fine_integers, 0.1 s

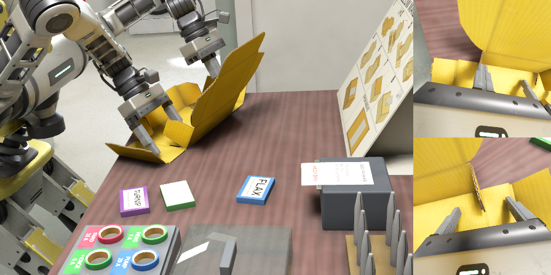R 368 -51 838, 54 -15 -83, -28 -96 0, 102. L 449 140 903, 43 -13 -89, -31 -95 -1, 0. Base. Camera 793 -1135 1377, -27 86 -42, 96 25 -9
36845,-5137,83816,29006,-4085,8934,10168,44911,13974,90261,29556,-4744,7103,0,0,0,0

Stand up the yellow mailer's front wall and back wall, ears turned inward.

37243,-5526,83203,28175,-4507,10192,10222,44713,14047,88880,29539,-4711,6828,0,6,-4,-2
